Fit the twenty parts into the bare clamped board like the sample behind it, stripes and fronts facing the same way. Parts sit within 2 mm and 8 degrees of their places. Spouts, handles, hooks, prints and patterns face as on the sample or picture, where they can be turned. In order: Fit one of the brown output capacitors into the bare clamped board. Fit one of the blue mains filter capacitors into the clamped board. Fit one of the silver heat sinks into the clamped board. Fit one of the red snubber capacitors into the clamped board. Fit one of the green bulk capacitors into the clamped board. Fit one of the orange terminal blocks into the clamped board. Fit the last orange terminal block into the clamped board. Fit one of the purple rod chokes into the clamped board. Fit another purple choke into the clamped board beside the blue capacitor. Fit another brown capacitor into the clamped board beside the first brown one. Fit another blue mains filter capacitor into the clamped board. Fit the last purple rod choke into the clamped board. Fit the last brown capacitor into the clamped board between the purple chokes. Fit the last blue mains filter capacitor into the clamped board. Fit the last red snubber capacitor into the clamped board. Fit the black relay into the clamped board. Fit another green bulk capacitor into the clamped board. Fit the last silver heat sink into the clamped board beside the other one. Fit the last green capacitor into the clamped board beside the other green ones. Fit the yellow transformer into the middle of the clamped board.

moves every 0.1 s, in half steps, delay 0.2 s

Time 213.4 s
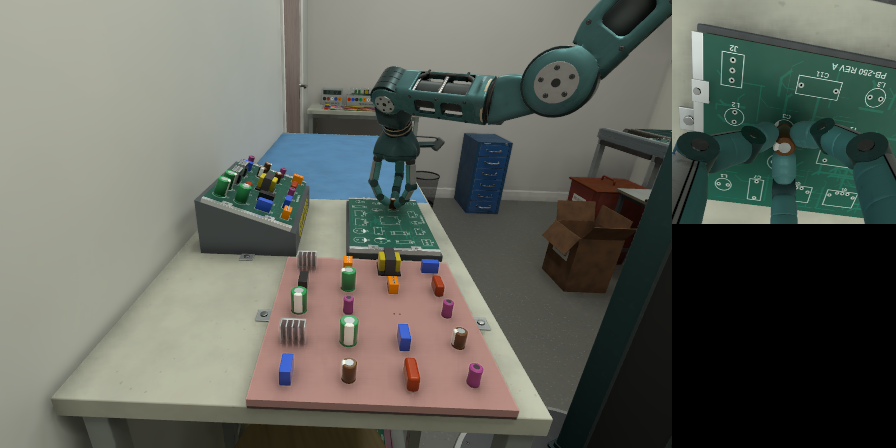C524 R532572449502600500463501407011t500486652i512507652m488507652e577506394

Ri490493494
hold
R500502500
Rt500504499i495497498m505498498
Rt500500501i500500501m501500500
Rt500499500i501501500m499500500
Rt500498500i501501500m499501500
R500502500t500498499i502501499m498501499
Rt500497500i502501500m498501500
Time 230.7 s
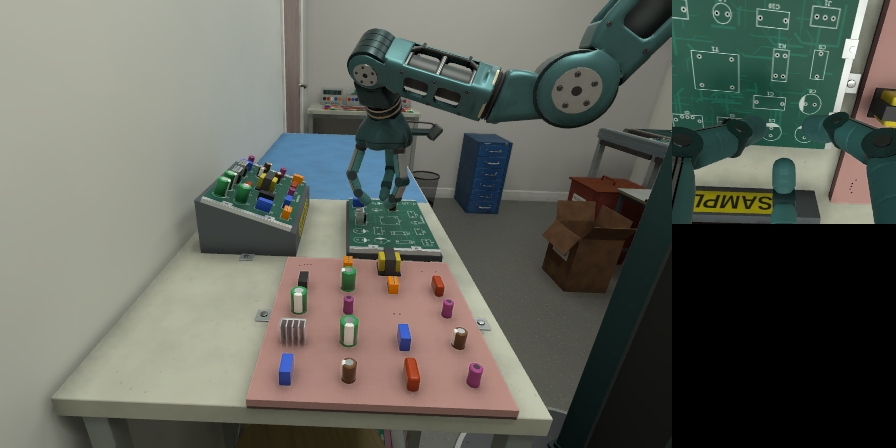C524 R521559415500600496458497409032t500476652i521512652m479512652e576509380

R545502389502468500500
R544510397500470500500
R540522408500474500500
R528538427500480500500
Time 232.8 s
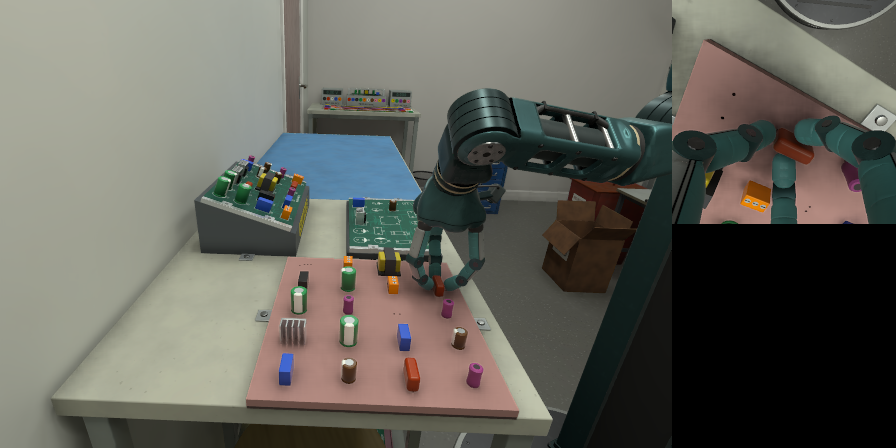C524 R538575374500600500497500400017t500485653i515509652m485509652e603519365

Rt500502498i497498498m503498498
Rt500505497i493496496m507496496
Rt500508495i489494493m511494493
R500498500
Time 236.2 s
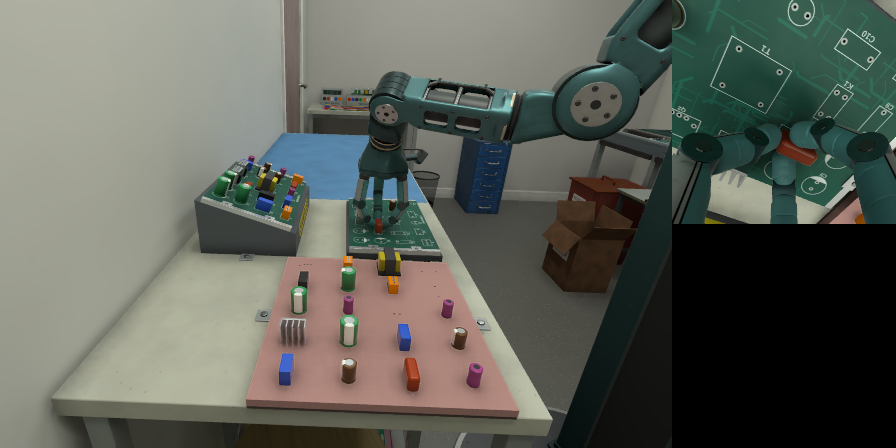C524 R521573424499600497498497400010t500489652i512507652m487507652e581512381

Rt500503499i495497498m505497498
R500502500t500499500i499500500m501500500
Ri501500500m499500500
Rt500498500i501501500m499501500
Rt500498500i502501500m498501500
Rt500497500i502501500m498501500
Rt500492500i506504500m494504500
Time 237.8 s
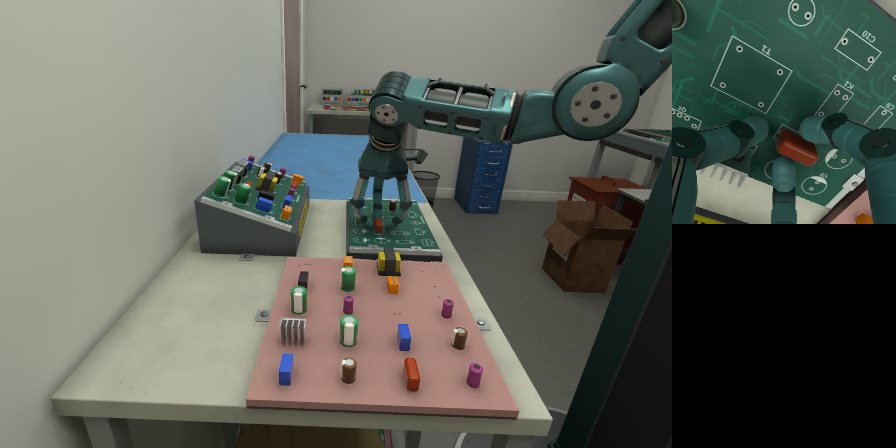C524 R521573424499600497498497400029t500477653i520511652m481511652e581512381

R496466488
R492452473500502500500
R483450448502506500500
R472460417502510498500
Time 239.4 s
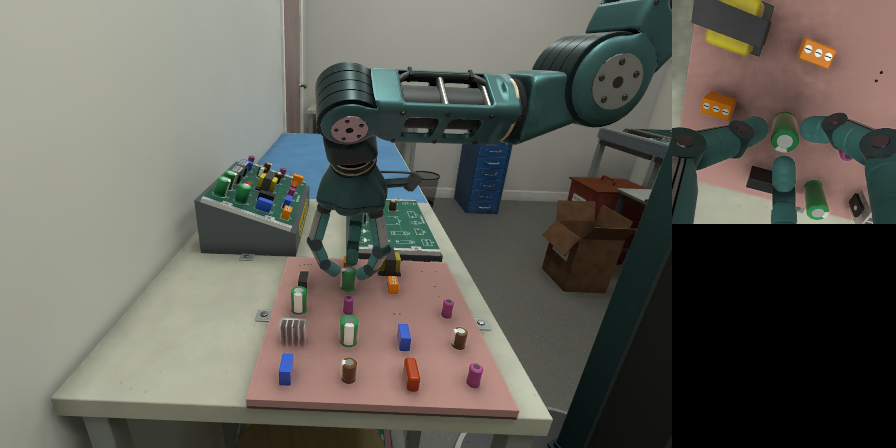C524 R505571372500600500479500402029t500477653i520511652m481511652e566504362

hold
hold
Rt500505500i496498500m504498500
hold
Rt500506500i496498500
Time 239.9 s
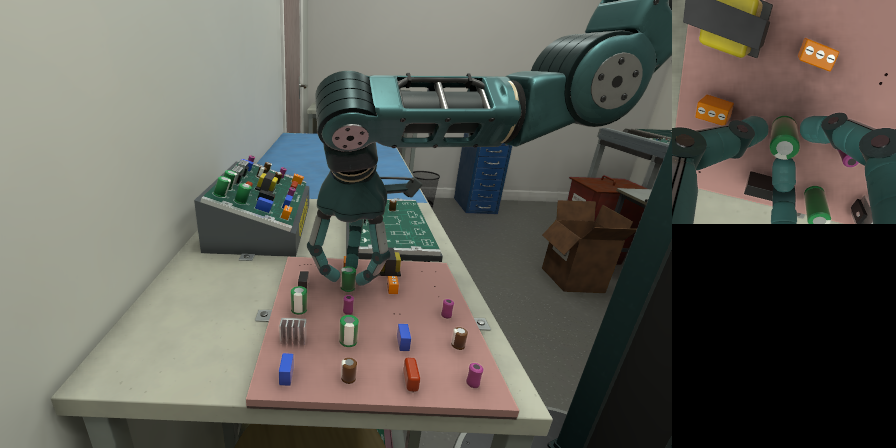C524 R505572373500600500480500402028t500478653i520511652m481511652e566504362

Rt500506500i496498500m504498500
Rt500503500i496498500m504498500
Rt500503498i496498498m504498498
Rt500508495i490494494m510494494
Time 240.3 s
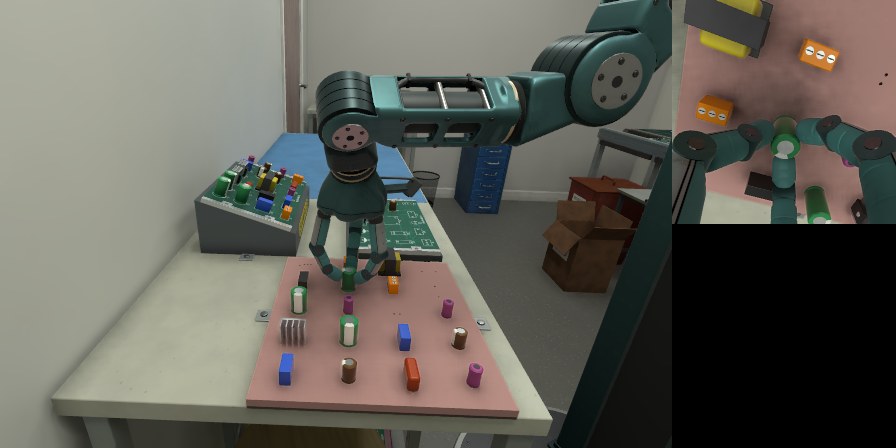C524 R505572373500600500480500402019t500484653i516509653m484509653e566504362

Rt500513493i485491490m515491490
R500494500i484491491m516491491
R500480500
R501468506501512504500
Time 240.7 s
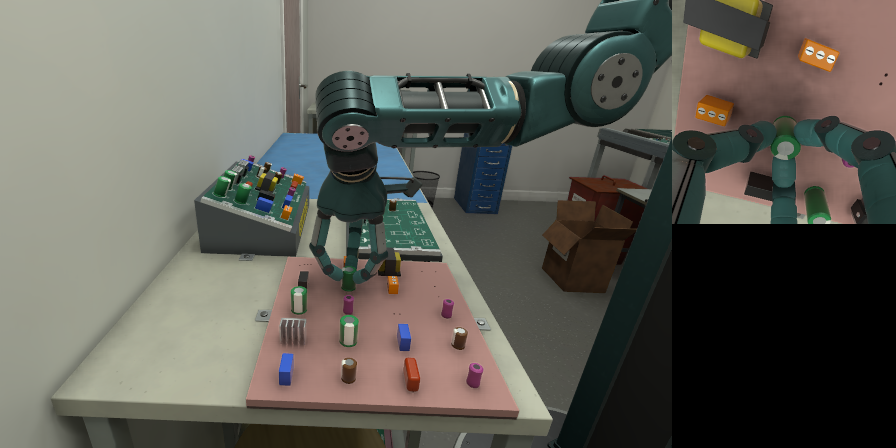C524 R505571373500600500480500402016t500485652i515509652m485508652e566504362

R504464516500528512500
R507470523499542522500
R508482525499550535500
R508492527496554541500
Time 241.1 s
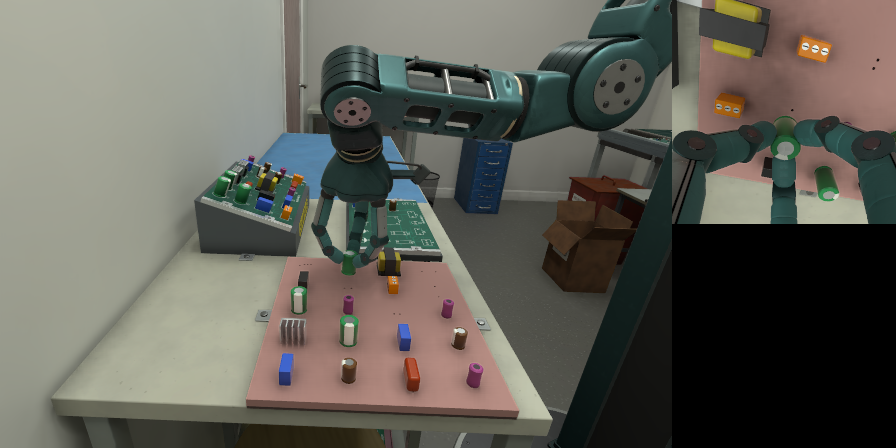C524 R505565376490600500461497408016t500485652i515509652m485508652e570507364

R508496531490558542500
R509500535485564540500
R509502537481566537500
R507502537476566534500
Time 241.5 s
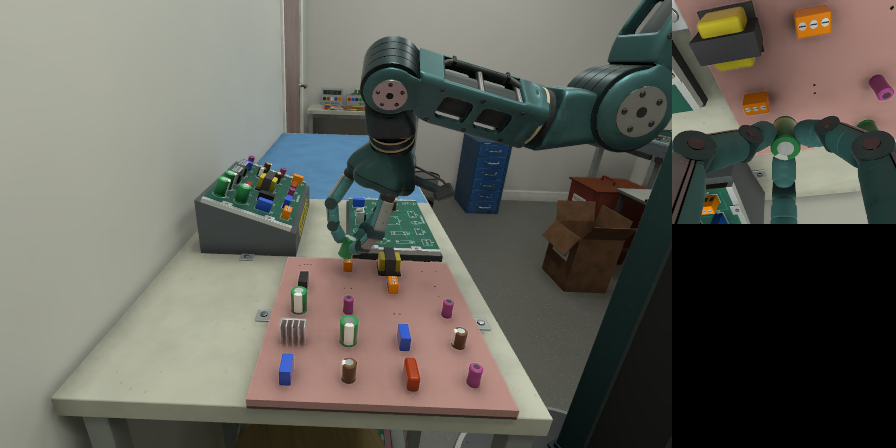C524 R506563381464593504433477429016t500485652i515509652m485508652e579512366

R507500537474566530500
R507500539471566526500
R508502541467566523500
R506500542464566517500
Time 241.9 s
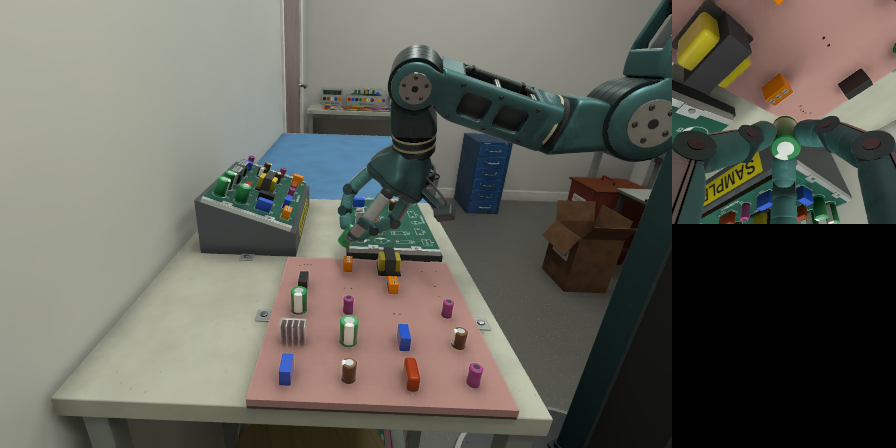C524 R507563390446583511417450476016t500485652i515509652m485508652e588515370

R506500542461568511500
R506500542461568507500
R505500540460566503500
R503498540460566500500
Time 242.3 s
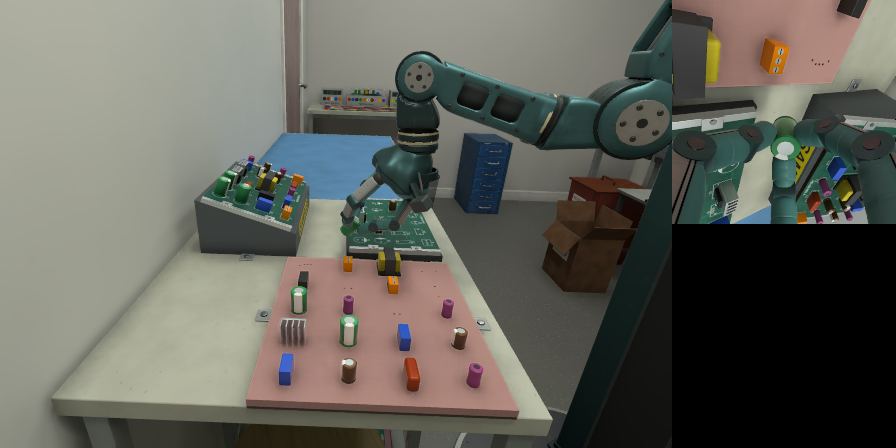C524 R509563400445581518429442540016t500485652i515509652m485508652e590516376

R505498540461566493500
R503498540462564485500
R501500538463564479500
R501498536466560474500
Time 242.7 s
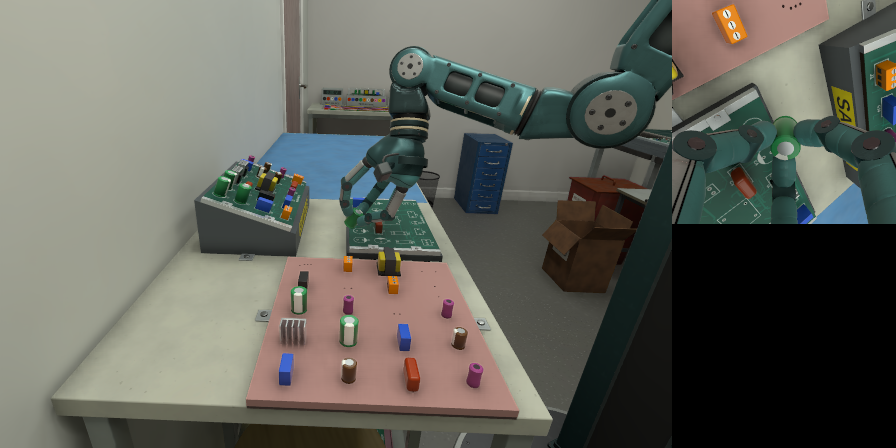C524 R510563408455588518454461580016t500485652i515509652m485508652e587514381

R502498532470554472500
R502500526476548471500
R501502522480544468500
R501506520482538474500
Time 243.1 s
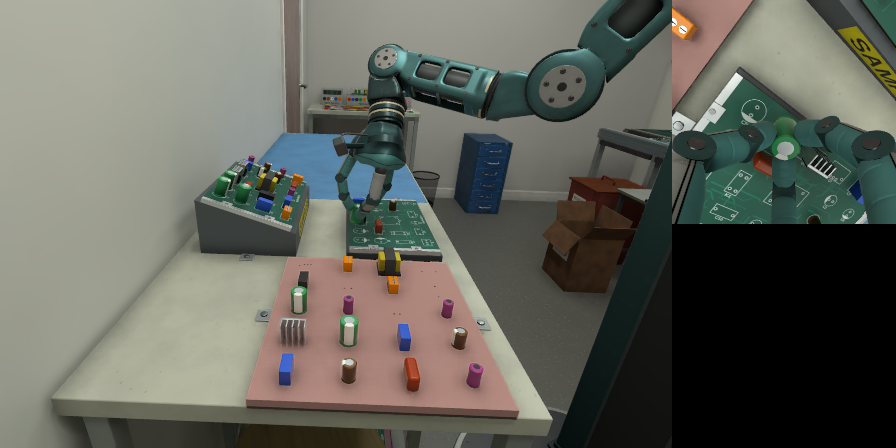C524 R511563416484598508494491599016t500485652i515509652m485508652e575505393

R501508520490534483500
R502514514495526491500
R503518506497512496500
R502516502500504500500
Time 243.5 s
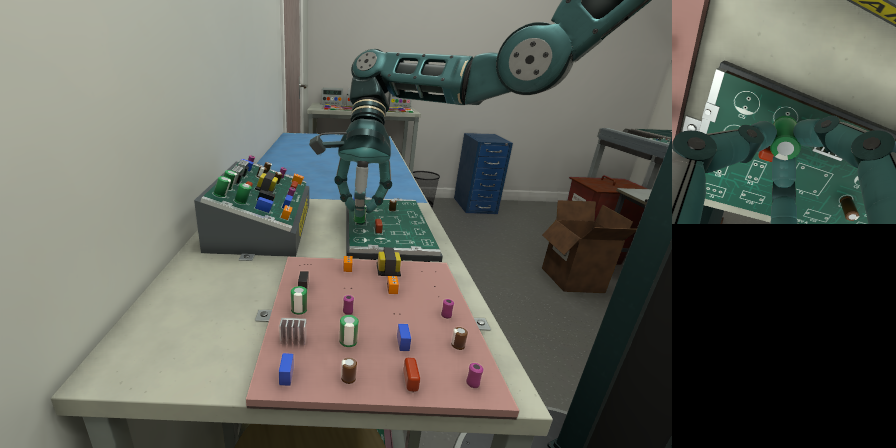C524 R512565420499600501517499599016t500485652i515509652m485508652e569499399

hold
hold
R498500500
hold
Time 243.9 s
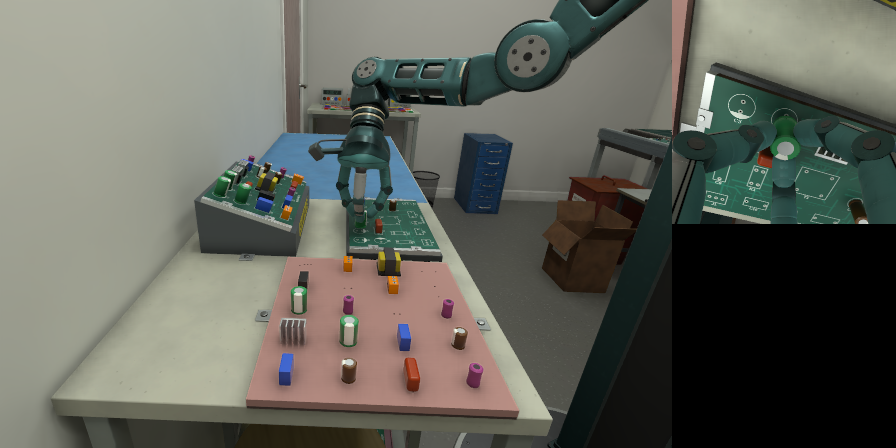C524 R512568420500600500521500598016t500485652i515509652m485508652e569499400

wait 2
R500500498
R500502498500502500500
R500506498
R500510498
R500512500
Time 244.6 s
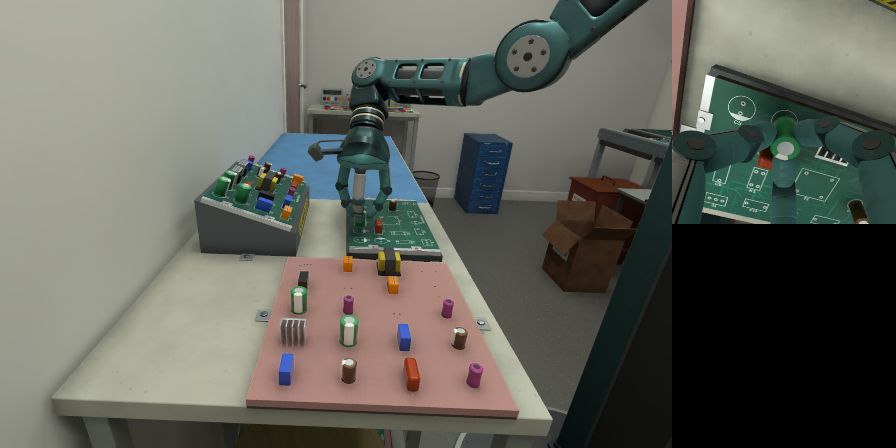C524 R512568420500600500521500598016t500485652i515509652m485508652e569499399

R500512500
R500514500
R500516500
hold
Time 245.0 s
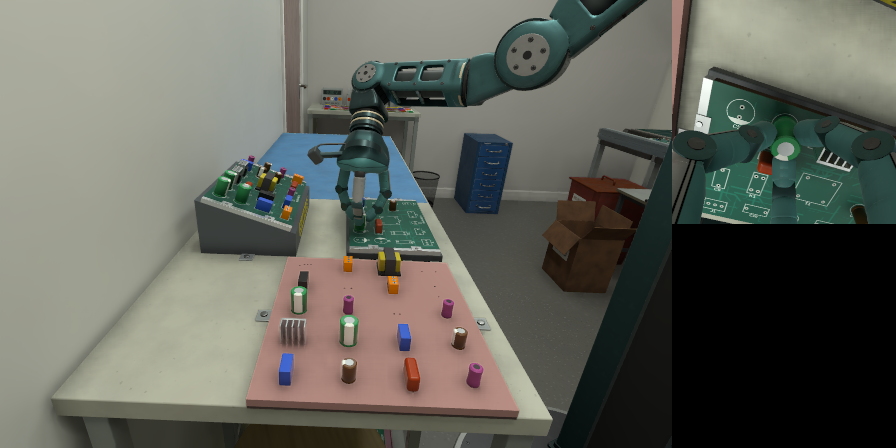C524 R512570420499600500521500598016t500485652i515509651m485508652e568498400

hold
Rt500512494i483491491m517491490
R500516500t500520489i474486483m526486482
R500518500t500524486i470484478m530484478
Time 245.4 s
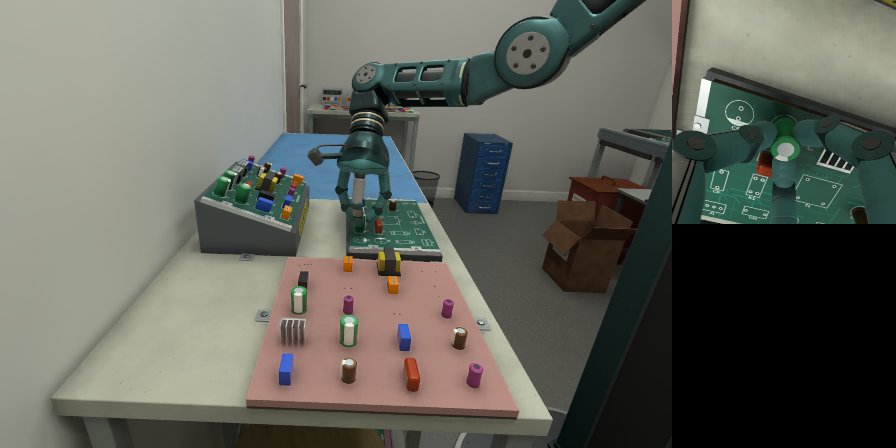C524 R512570420499600500521500598016t500485652i515509651m485508651e568498400

R500520500i470484478m530484478
R500522500i470484478m530484478
R500522500t500524486i471483479m529483479
hold
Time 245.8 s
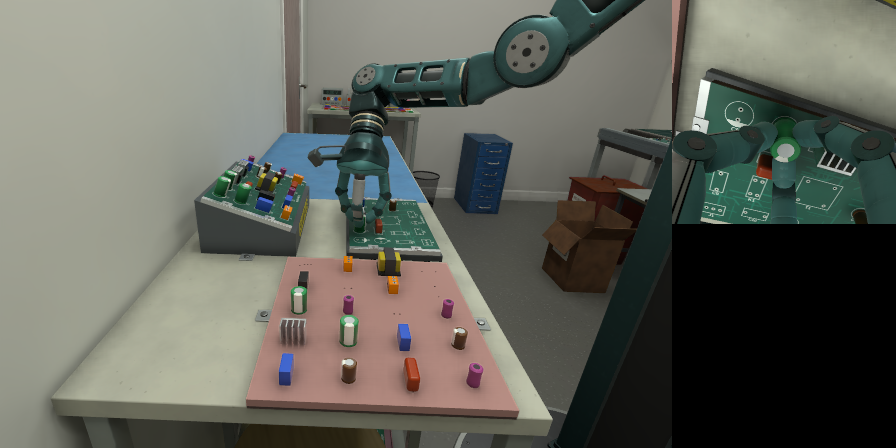C524 R512571420499600500521500598015t500486651i514508651m486508651e567497400

hold
R500518500t500515492i481489489m519489489
R500514500t500503499i496498499m504498499
R500512500500500498500t500499500i501500500m499500500
R500508500t500499500
R502502500t500498500i501501500m499500500
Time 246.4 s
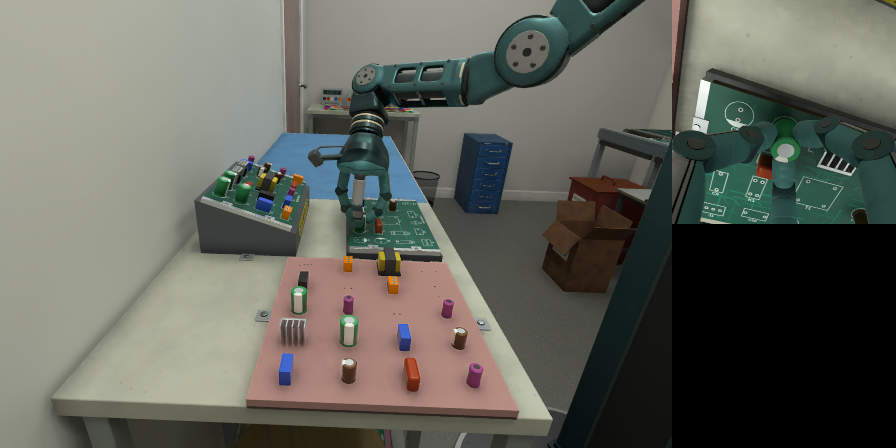C524 R512571420499600500521500598017t500485652i515509651m485509651e568498400

R502496500
R502496500t500499499
R500496500m500500499
R500488500i500500499
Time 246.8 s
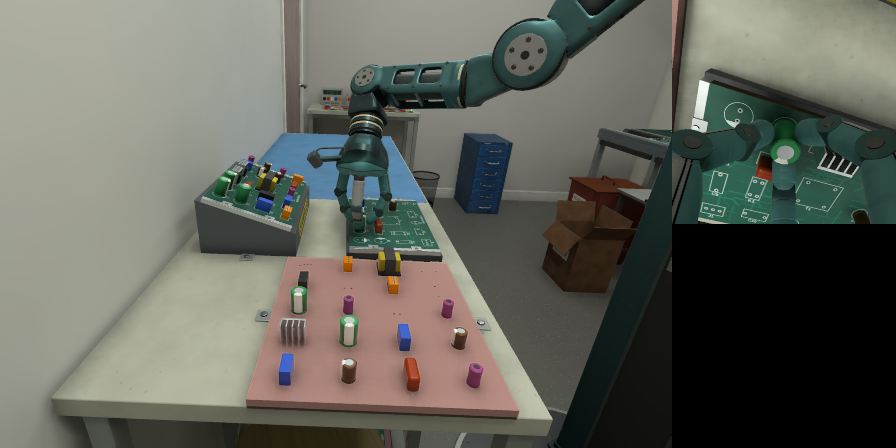C524 R512571420500600500521500598021t500482652i517510651m483510652e568498400

R500478498
R499464490
R497452478500496500500
R491454451500492500500t500498501i501500501m500500501
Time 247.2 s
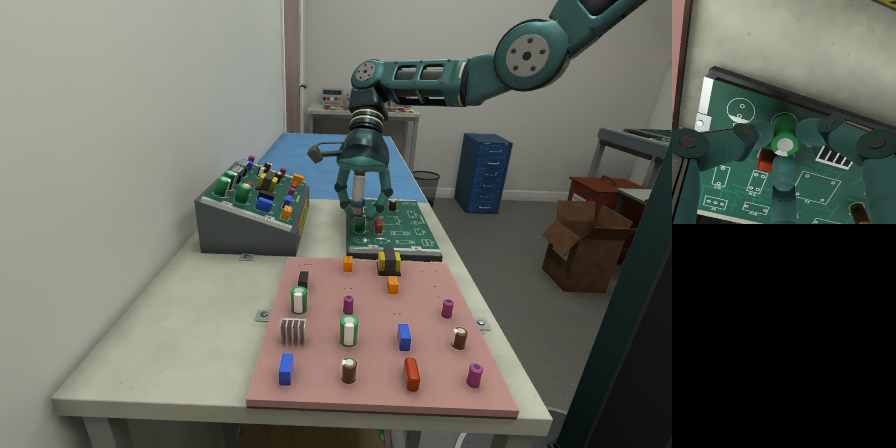C524 R512568420500600500521500598021t500482651i517510651m483510651e569499399

R485464423500488500500t500497501m499501501
R481480406500486500500i502501501
R480498398500484498500t500498501i501501501m499501501
R481518406500484498500
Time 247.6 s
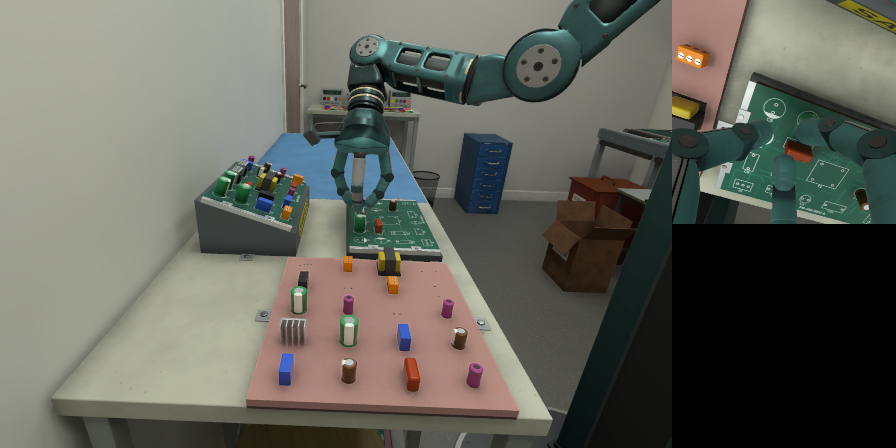C524 R510559410499600501516500599023t500481651i517510651m483510651e570502393

R483536422498488500500
R491548449498492500500
R497554476
R499552492
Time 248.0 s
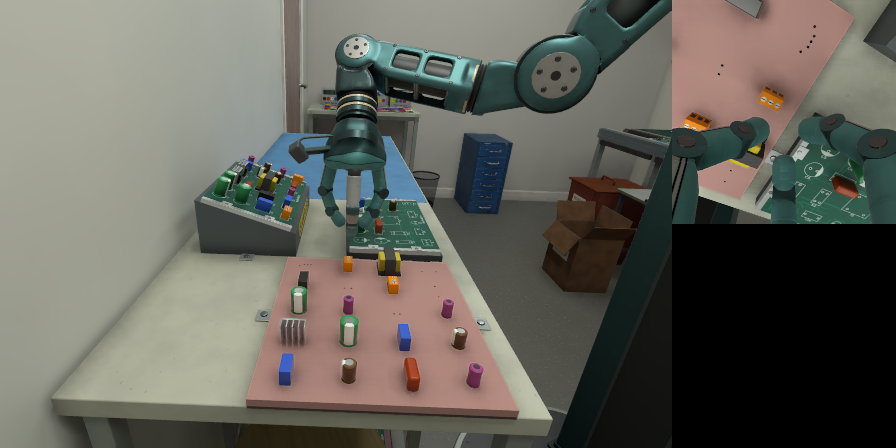C524 R505563388501600500504500600026t500479652i519511652m482511652e568504383

R498542498
R498530500
R500520502
hold
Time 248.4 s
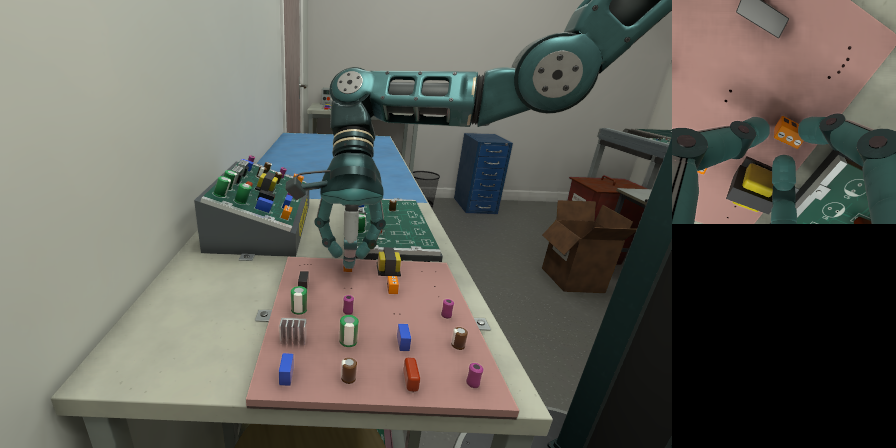C524 R505573386501600500503500600026t500479652i519511652m482511652e567503383

R500502500
hold
hold
Rt500503500i498499500m502499500
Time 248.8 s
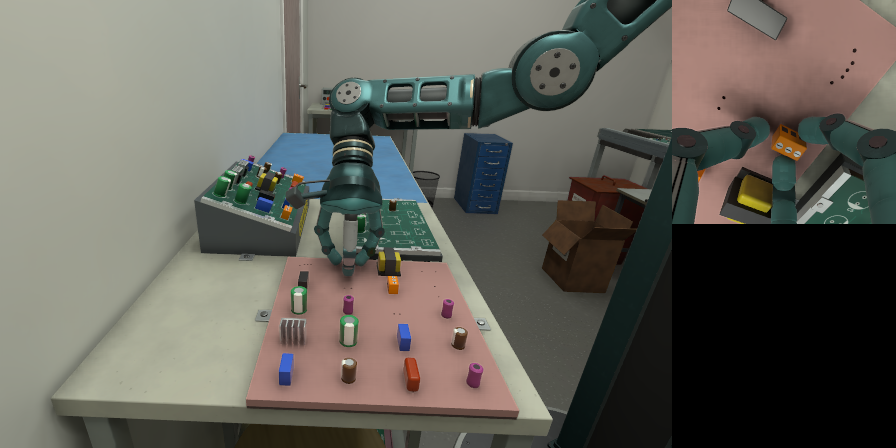C524 R505575386500600500503500600026t500479652i519511652m482511652e566503383

Rt500505500i496498500m504498500
Rt500505500
Rt500505500i496498500m504498500
Rt500505500i496498500m504498500
Rt500505500i496498500m504498500
Rt500501499i499499499m501499499
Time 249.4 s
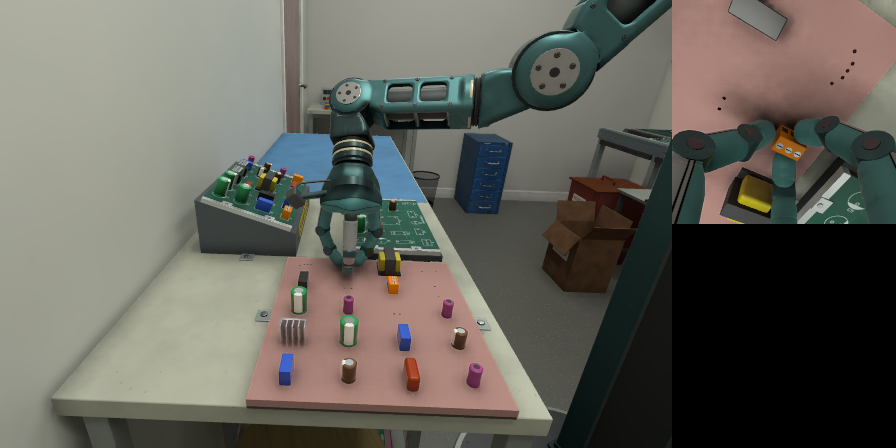C524 R505575386500600500503500600016t500485653i515509652m485508653e566503383

Rt500503498i495497497m505497497
Rt500506496i491495494m510495494
Rt500508496i489494494m512493494
R500498500m511494494
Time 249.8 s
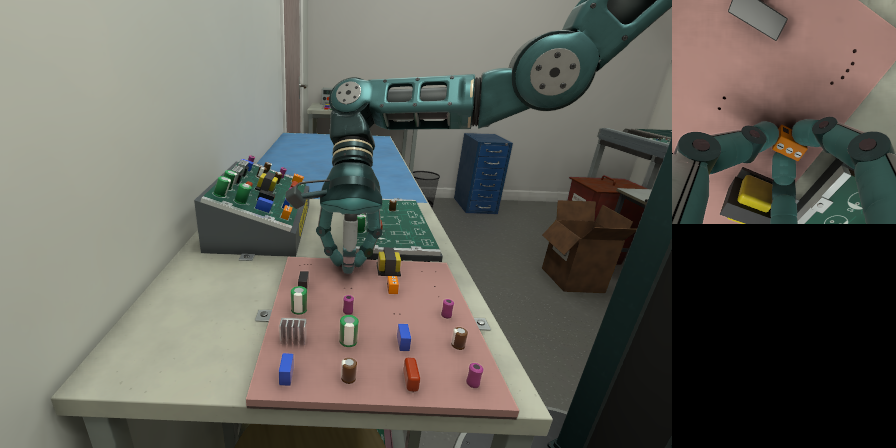C524 R505575386500600500503500600014t500486652i514508652m486508653e566503383

R500486500
R503474504500502500500
R511464521500512500500
R520458542500524500500
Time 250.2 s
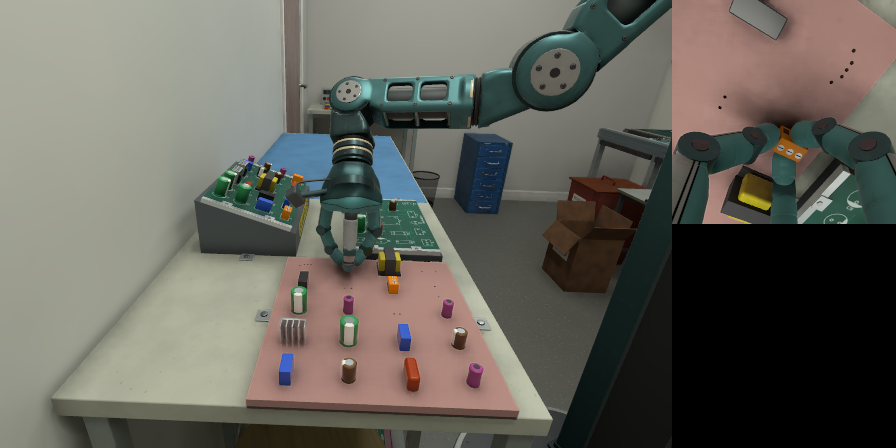C524 R505573386500600500503500600012t500488651i513508652m487507652e567504383

R534464568500540498500
R545476589500554498500
R550488602500562498500
R553496608502566498500
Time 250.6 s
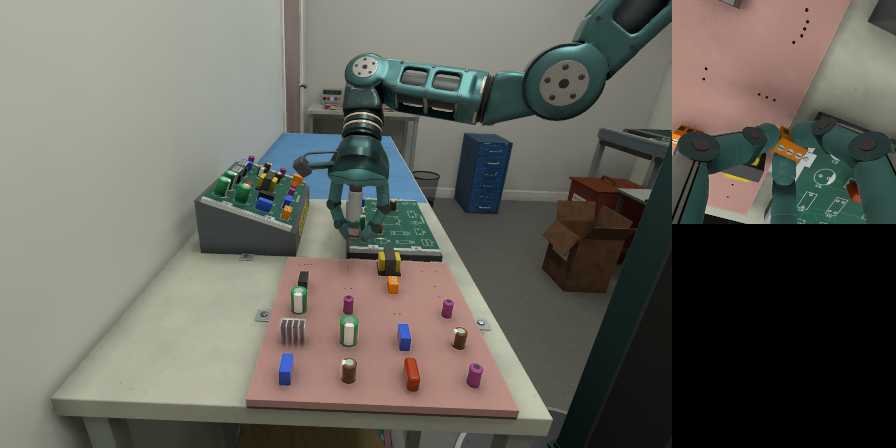C524 R511565397501600500527500596012t500488651i513508652m487507652e576508387

R553500610502568498500
R553502610502568498500
R553502610504568497500
R553500610504566497500
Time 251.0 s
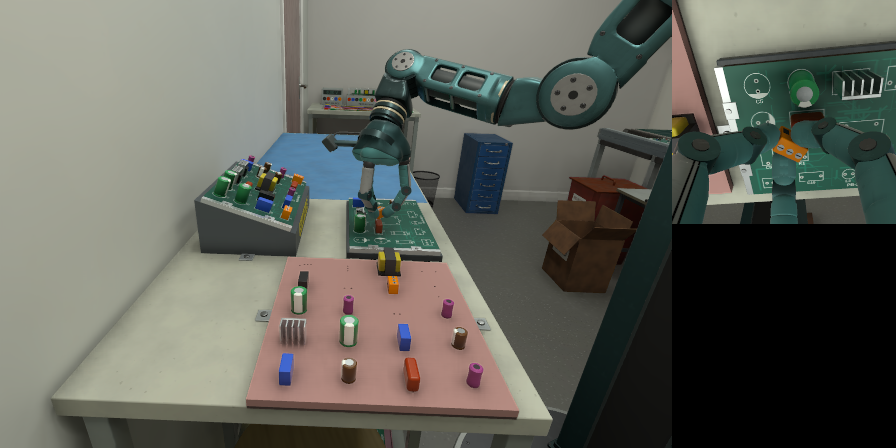C524 R522564421502600499571499571012t500488651i513508652m487507652e585510393

R551500604504562497500
R545502595504558497500
R541508581504550497500
R534512570504542497500
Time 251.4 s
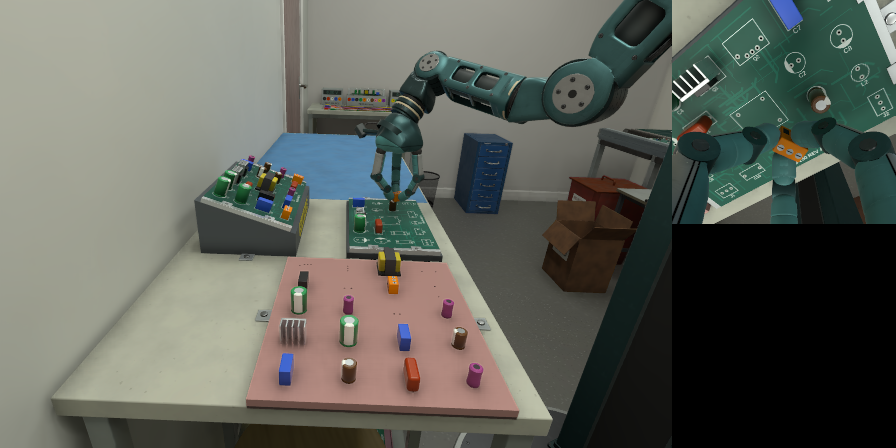C524 R534565445503600499596497529012t500488651i513508652m487507652e590509399

R525518553502532498500
R517524536502522498500
R508524517
R503520504502502500500
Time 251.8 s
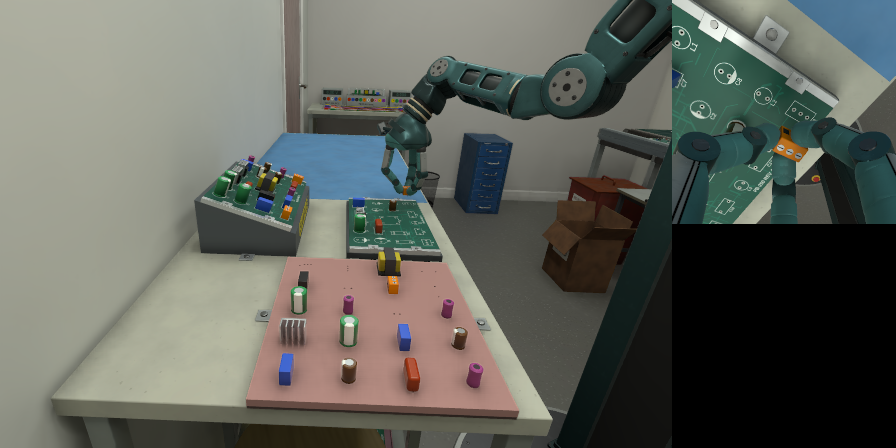C524 R541568459505600499600495499012t500488651i513508652m487507652e591508404

hold
R500504498t500506497i489495494m511495494
Ri489495494m511495494
Ri489495494m511495494
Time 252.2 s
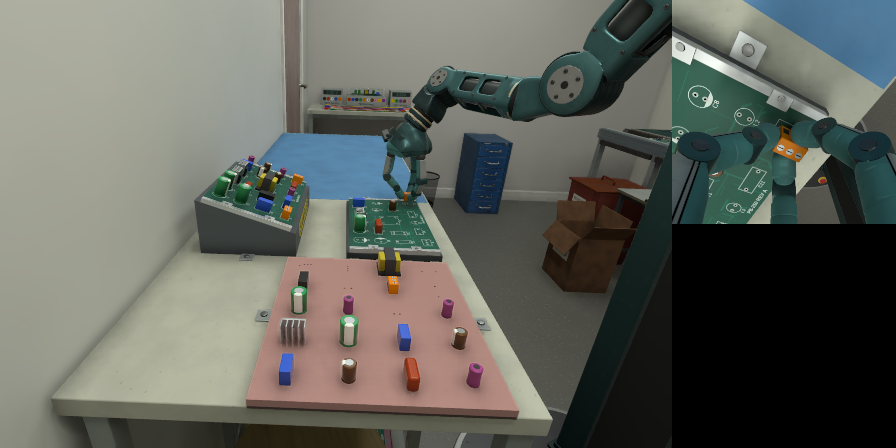C524 R541571460505600499600495497012t500488651i513508652m487507652e591508404

Ri489495495m511495494
R500500500501500504500i489495495m511495494
R500502498499500506500i489495495m511495494
R502504498i489495495m511495495
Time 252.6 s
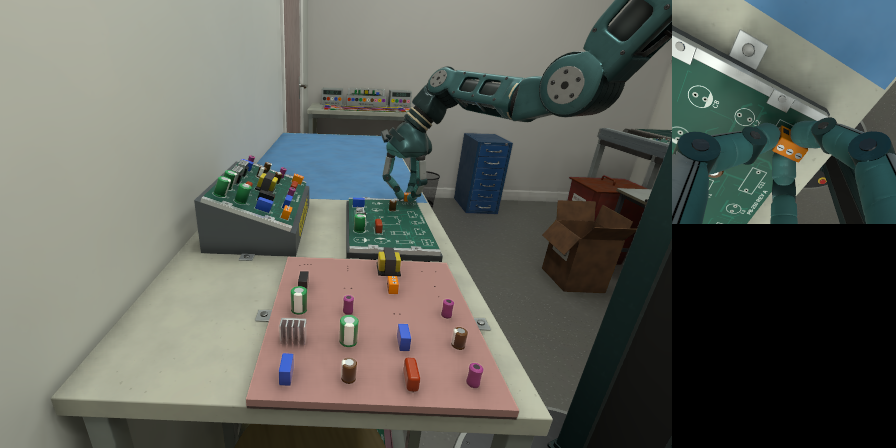C524 R541572460505600499600495497012t500488651i513508652m487507652e591508404

R502508500500500502500i489495494m511495494
R500510502i489495494m511495494
R500510500i489495494m511495494
Ri489495494m511495494
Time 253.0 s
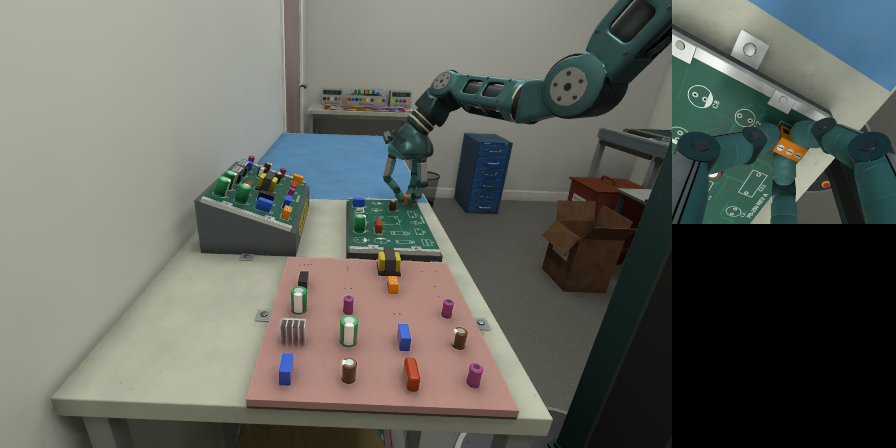C524 R542573460502600499600498497012t500488651i513508652m487507652e592508404

Ri489495495m512495495
Ri489495495m512495495
Ri489495495m512495495
Rt500504498i492497496m509497496
Rt500501500i497499499m503499499
R500502500t500499500i501500500m499500500
R500500500t500499500m499501500
Rt500498500i501501500m498501500
Rt500497500i502501500
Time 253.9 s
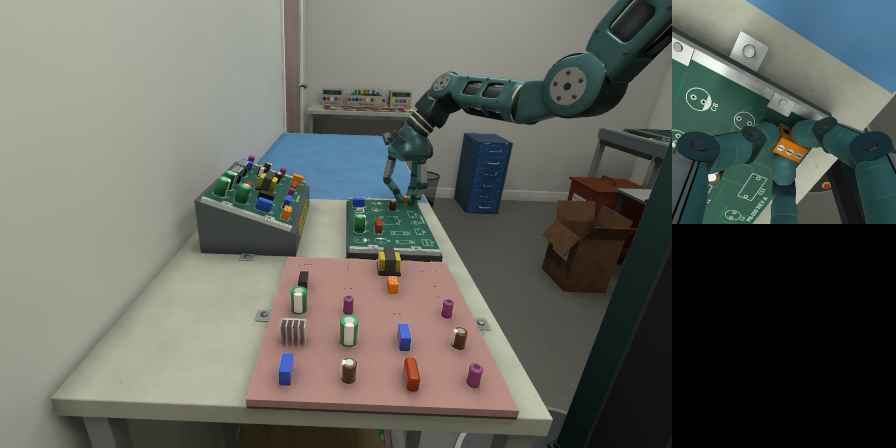C524 R541574460502600499600498497015t500486652i514508652m486508652e592508404

R500498500t500497500i503502500m497502500
R500486500
R499470496500498500500t500497500i501501500
R496456482500492500500t500497500
R491448465500482500500t500497501
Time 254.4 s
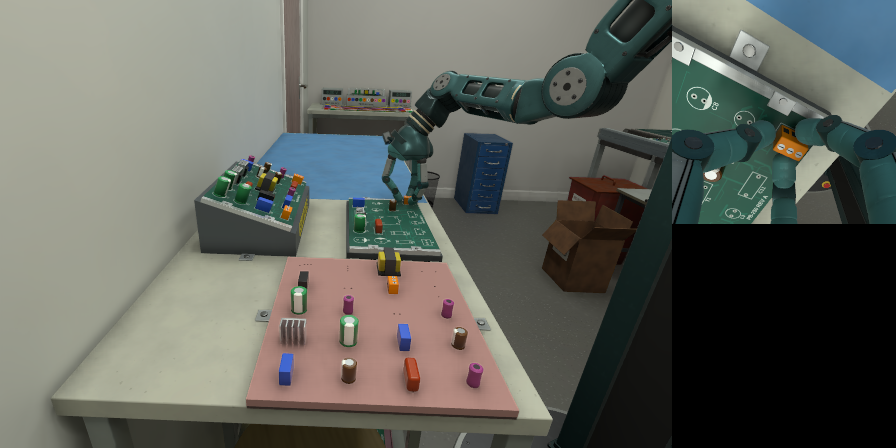C524 R541572460502600499600498497020t500483652i517510652m483510652e592508404

R485456433498466500500i501500500
R478468402498452500500
R474484384498442500500
R473496379498438500500
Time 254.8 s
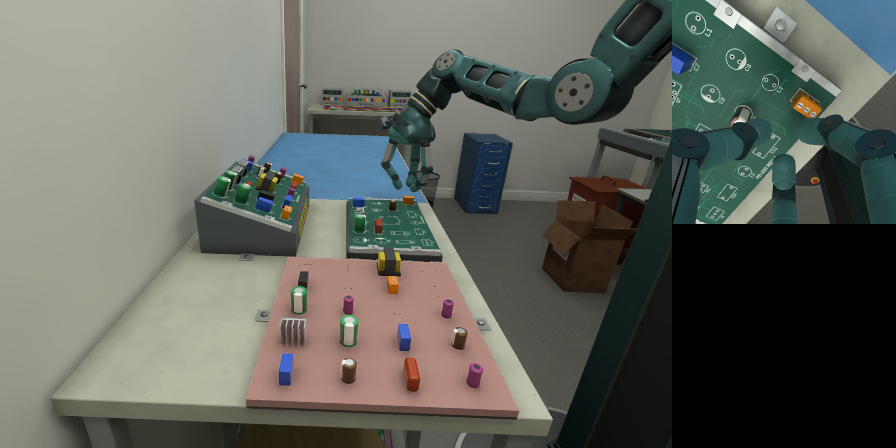C524 R539562449501600499599499516024t500480652i517510652m482510652e593511397

R471500377498438502500
R471500377498438502500
R473500377498438500500
R473502377498438500500
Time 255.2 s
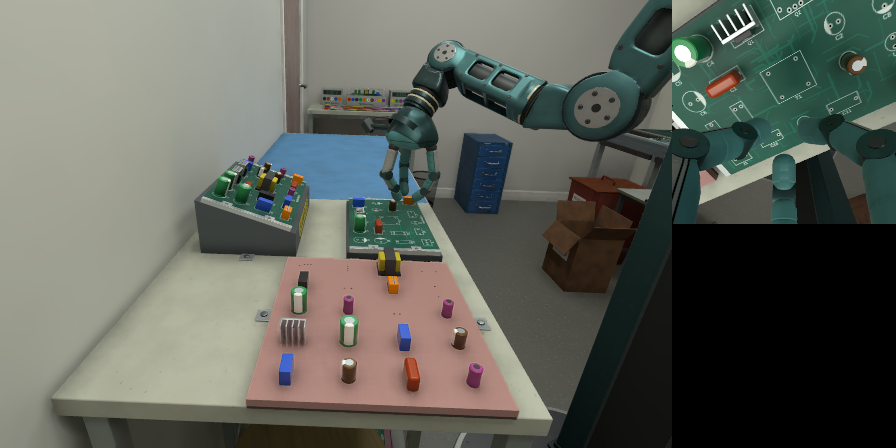C524 R534560426501600500584499554024t500480653i518510652m482510652e593514389

R471502379498438500500
R471502379498438500500
R472506385498442500500
R475516394498448500500
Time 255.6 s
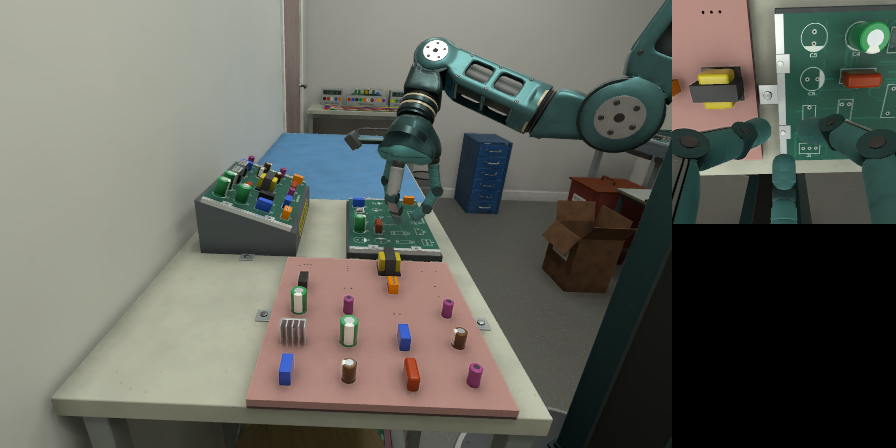C524 R528560399501600500550499587024t500480653i518510652m482510652e592515381

R480530414498456500500
R485542435498466502500
R491546465498482502500
R496546486500494500500
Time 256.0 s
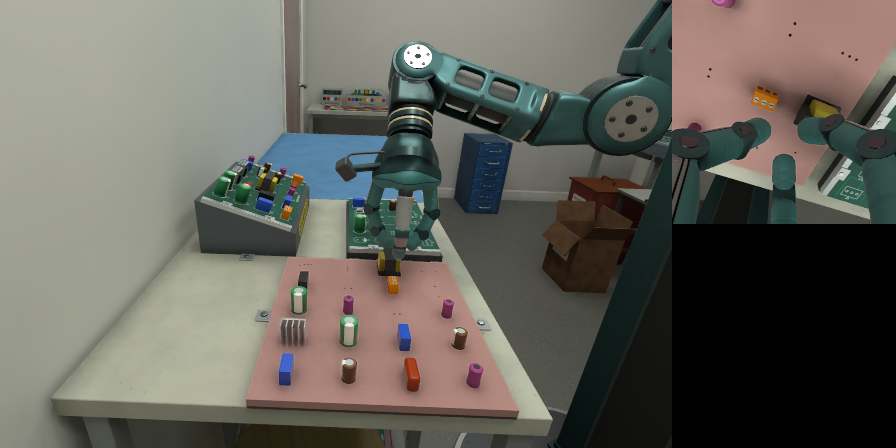C524 R523564376501600501512499599024t500480653i518510652m482510652e587515375

R500538498
R500526500
R500514502
hold
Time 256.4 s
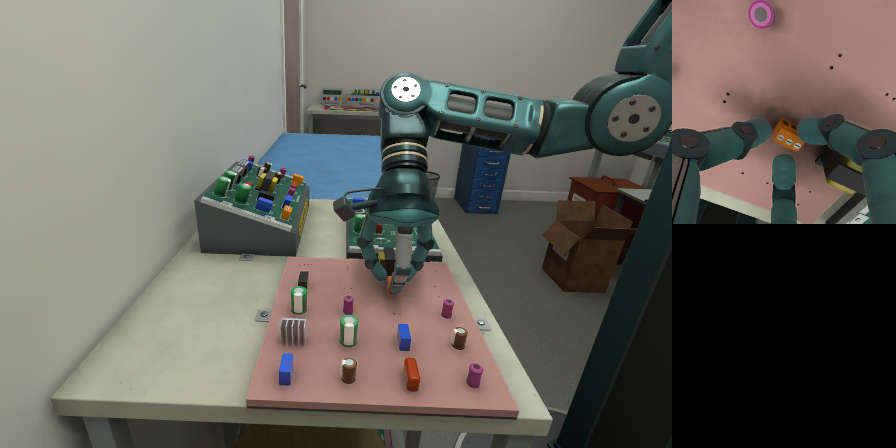C524 R521574371500600501503499600024t500480653i518510652m482510652e586514373

hold
hold
Rt500505500i496498500m504498500
hold
Rt500505500m504498500
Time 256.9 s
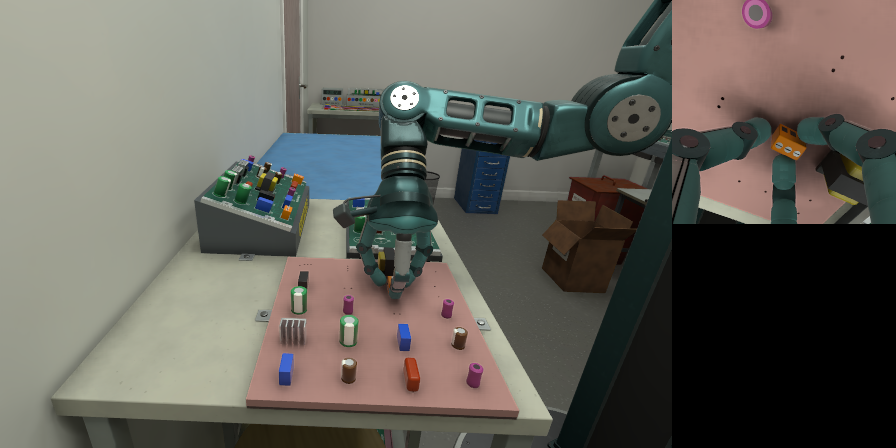C524 R521575371500600501503499600024t500480653i518510652m482510652e586514374

Rt500505500i496498500m505497500
Rt500505500i496498500
Rt500502499i498499499m503498499
Rt500504497i493496496m507496496
